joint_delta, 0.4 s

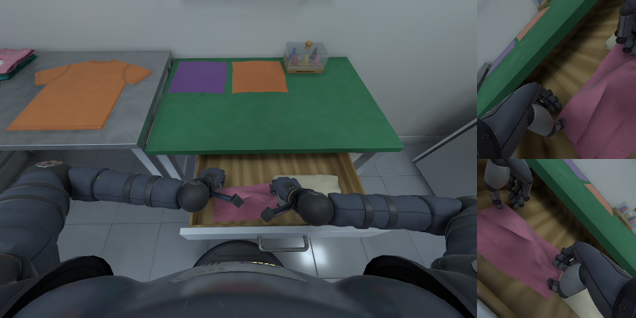R joints 40 53 -88 139 6 -79 77, 333 -132 679, -2 -1 -100, 97 24 -2, 27, tips 15 26 124, 20 68 125, 4 67 125, -12 67 121, -27 69 110. L joints 54 38 -100 129 10 -83 89, 375 69 671, 2 0 -100, -98 20 -2, 22, tips 15 -28 124, 21 -65 125, 4 -66 126, -12 -66 122, -27 -69 109. Torso joints 567. Base. Head 0 57. Camera 120 0 1265, 54 0 -84, 0 -100 0

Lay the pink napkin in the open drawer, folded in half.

R504500506506504498500499t500500500i501499500m501500500r500500500l500501500 L500500500500500500500501t500500500i500500500r500500500l500500500 B500500500
